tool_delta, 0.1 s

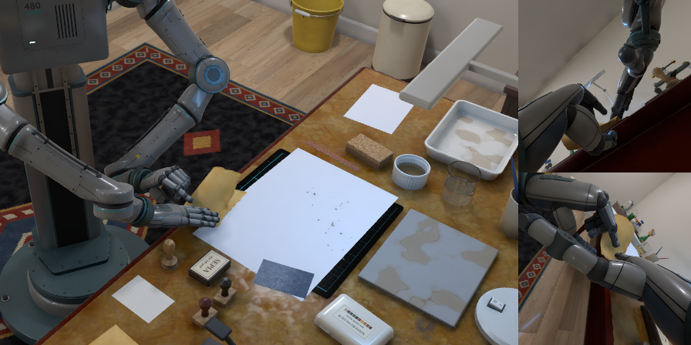R -107 1129 1102, 25 97 -7, 79 -16 59, 93, tips 123 8 34, 27 142 91, 5 150 97, -17 141 93, -39 120 81. L -95 1093 1188, 77 31 -55, -27 95 17, 17, tips 15 -22 122, 15 -73 123, 7 -36 86, -9 -31 78, -18 -32 70. Camera 1104, 4 64 77, 100 -7 0

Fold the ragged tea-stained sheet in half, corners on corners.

R500500501501500500500t500500500i500499501m500500501r500500500l499500499 L483501497500500500499t500500500i500500500m500500500r500500499l500500500
